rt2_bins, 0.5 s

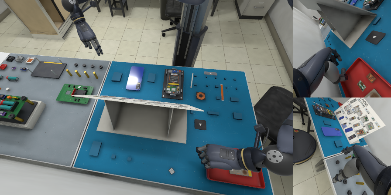R 353 -331 113, 0 1 -100, 29 96 1, 94, tips 15 -8 124, 24 101 126, 6 102 125, -10 40 66, -21 39 60. L 456 439 54, 19 2 -98, -32 95 -5, 14, tips 17 -26 107, 17 -68 107, 6 -44 74, -10 -40 66, -22 -39 60. Base. Camera 633 324 649, -34 -36 -87, -65 76 -5

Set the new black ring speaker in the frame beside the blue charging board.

0 128 128 128 128 128 128 4 128 128 128 128 128 128 128 128 128 128 128 128 128 128 128 186 91 115 148 82 78 218 128 128 128 128 128 128 128 128 128 128 128 128 128 128 128 128 128 128
